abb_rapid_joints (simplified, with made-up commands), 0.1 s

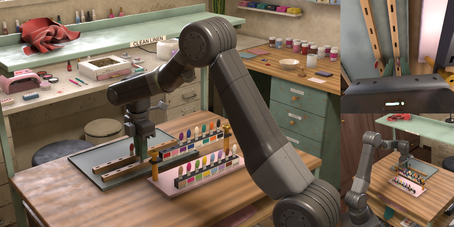R joints -29 45 69 0 66 103, 600 227 57, 0 0 -100, -96 -28 0, 19. Torso joints 406. Base. Camera -573 523 706, 87 -29 -39, -33 -94 -3
MoveAbsJ [-29.3,45.5,68.5,-0.2,65.9,102.8], v10, fine, tool0;
g_MoveTo 19.3;
Set_torso [405.8];
Set_base [0.0,0.0,0.0];

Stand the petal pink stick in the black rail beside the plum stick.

MoveAbsJ [-29.4,46.0,69.1,-0.2,64.8,102.9], v60, fine, tool0;
Set_base [-0.1,0.0,0.0];
